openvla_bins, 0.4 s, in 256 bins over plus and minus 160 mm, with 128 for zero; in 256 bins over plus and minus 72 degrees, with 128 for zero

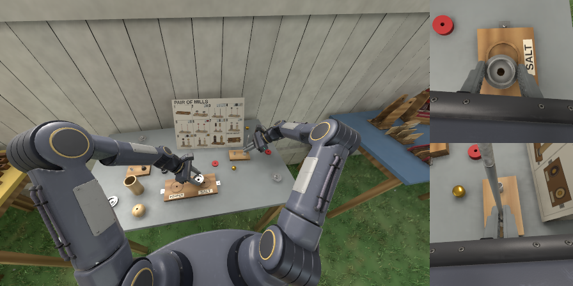R 178 39 831, -71 49 50, -3 -73 68, 4. L -84 174 709, 59 53 61, 3 73 -68, 49. Base. Camera 696, 0 -68 -73

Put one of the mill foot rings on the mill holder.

128 128 128 128 128 128 0 131 130 127 128 129 128 90 128 128 128
